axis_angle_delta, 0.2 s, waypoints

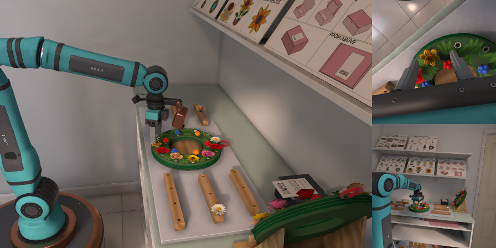R 537 52 922, 0 0 -100, 20 98 0, 58. Base. Camera 629 -953 1499, 2 89 -46, 100 0 4

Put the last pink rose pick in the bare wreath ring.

position: -0.8 5.0 1.2; rotation: 0.00 0.01 -1.00 4.5; gripper: 6.6
base: 0.0 0.0 0.0
